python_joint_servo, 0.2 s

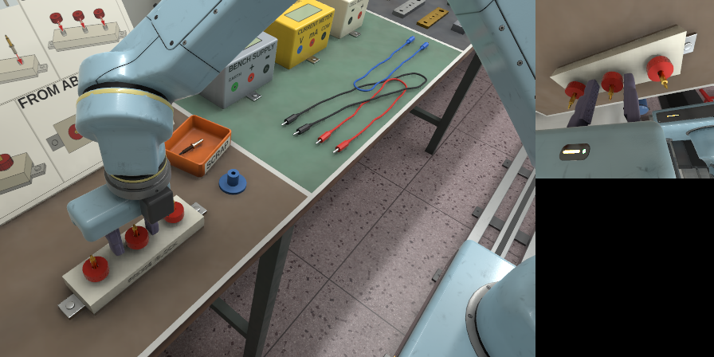R joints 1 44 40 104 -53 54 -127, 514 228 49, 0 0 -100, -13 -99 0, 38. Torso joints 462. Camera 232 410 490, 37 -58 -72, -78 -62 11
arm.servo_j([0.017, 0.774, 0.704, 1.820, -0.919, 0.935, -2.224])
arm.gripper.move(0.038)
torso.move(0.462)

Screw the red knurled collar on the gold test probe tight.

arm.servo_j([0.103, 0.848, 0.858, 1.799, -1.089, 1.041, -2.529])
